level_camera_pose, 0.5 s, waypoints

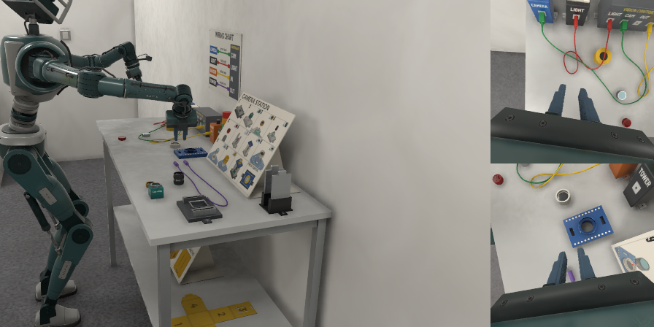R -230 472 1671, -12 86 50, 97 -1 25, 22. L -483 397 2213, 34 94 7, 22 -1 -98, 26. Base. Camera 572, 1 32 95, 100 -4 0
R443618668488586550597499525022 L379599803534594507522499402026 B500500500

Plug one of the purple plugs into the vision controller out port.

R442626655479586546590498544022
